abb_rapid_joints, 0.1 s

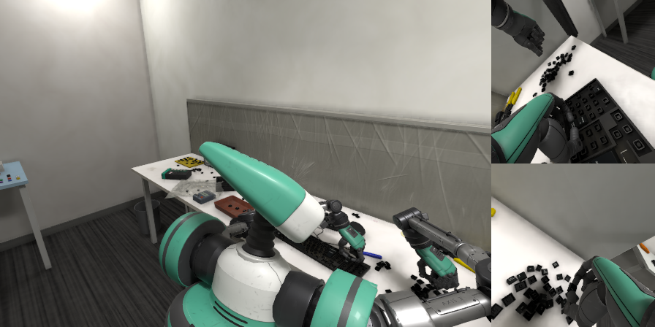R joints 133 52 -118 96 81 -109 139, 552 -361 84, 1 0 -100, -22 -97 0, 4, tips 18 33 106, 18 58 107, 7 45 65, -10 42 57, -22 41 52. L joints 92 3 -65 54 89 -76 -56, 608 -101 13, 5 3 -100, 17 99 4, 3, tips 18 -33 106, 18 -59 108, 7 -44 65, -10 -43 57, -22 -41 52. Torso joints 107. Base. Camera -285 -267 702, 76 57 -33, 60 -80 -1
T_ROB_R: MoveAbsJ [133.4,52.4,-118.0,95.8,80.6,-109.4,139.5], vmax, fine, tool0;
T_ROB_R: g_MoveTo 3.6;
T_ROB_R: Set_thumb [17.9,32.9,106.2];
T_ROB_R: Set_index [18.4,58.5,107.2];
T_ROB_R: Set_middle [6.6,44.6,64.7];
T_ROB_R: Set_ring [-10.3,42.3,57.3];
T_ROB_R: Set_little [-21.7,41.5,51.8];
T_ROB_L: MoveAbsJ [91.6,2.8,-65.3,54.3,89.2,-76.0,-56.2], vmax, fine, tool0;
T_ROB_L: g_MoveTo 3.4;
T_ROB_L: Set_thumb [18.2,-33.1,106.3];
T_ROB_L: Set_index [18.2,-58.8,107.8];
T_ROB_L: Set_middle [6.5,-44.2,64.6];
T_ROB_L: Set_ring [-10.3,-42.6,57.1];
T_ROB_L: Set_little [-21.7,-40.9,52.2];
Set_torso [107.1];
Set_base [0.0,0.0,0.0];

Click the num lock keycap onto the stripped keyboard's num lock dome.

T_ROB_R: g_MoveTo 0.0;
T_ROB_R: Set_thumb [17.6,34.7,104.6];
T_ROB_R: Set_index [19.5,54.3,105.5];
T_ROB_R: Set_middle [6.6,44.1,65.1];
T_ROB_R: Set_ring [-10.4,42.5,57.3];
T_ROB_R: Set_little [-21.2,41.0,51.9];
T_ROB_L: MoveAbsJ [91.6,2.8,-65.3,54.3,89.2,-76.0,-56.3], vmax, fine, tool0;
T_ROB_L: g_MoveTo 0.0;
T_ROB_L: Set_thumb [18.4,-35.0,105.4];
T_ROB_L: Set_index [18.2,-56.8,107.3];
T_ROB_L: Set_ring [-10.5,-42.8,56.9];
T_ROB_L: Set_little [-21.3,-40.8,52.8];
Set_base [0.0,0.1,0.0];
